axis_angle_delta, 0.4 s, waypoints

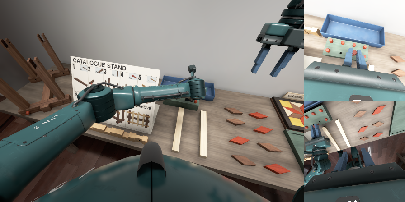R 435 -348 1128, -24 9 -97, -34 -94 0, 43. L 555 -182 923, 68 -19 -71, -28 -96 -2, 14. Base. Head 0 48. Camera 108 0 1351, 67 0 -74, 0 -100 0

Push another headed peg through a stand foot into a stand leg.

right position: 0.0 0.0 0.0
left position: -7.9 5.1 6.0; rotation: 0.82 0.04 -0.57 22.4; gripper: 0.0
base: 0.0 0.0 0.0
head: -0.1 -0.1
